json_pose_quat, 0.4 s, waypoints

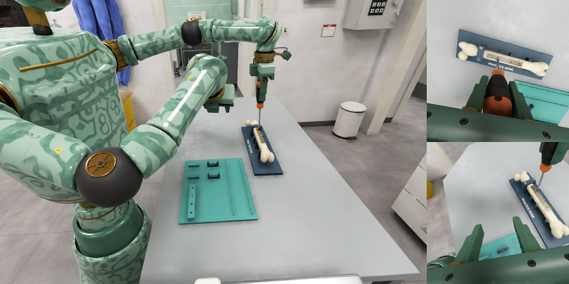R 477 119 1071, 1 71 -71, 100 -1 0, 50. L 615 261 1063, 1 2 -100, 22 -97 -2, 33. Base. Camera 572 -495 1345, -15 82 -54, 99 16 -3
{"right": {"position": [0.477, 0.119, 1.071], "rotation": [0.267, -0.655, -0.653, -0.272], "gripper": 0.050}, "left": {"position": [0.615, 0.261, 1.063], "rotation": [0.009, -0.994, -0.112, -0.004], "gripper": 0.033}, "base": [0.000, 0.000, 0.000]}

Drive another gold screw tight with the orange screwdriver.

{"left": {"position": [0.617, 0.260, 1.061], "rotation": [-0.001, -0.841, -0.541, -0.010], "gripper": 0.000}}
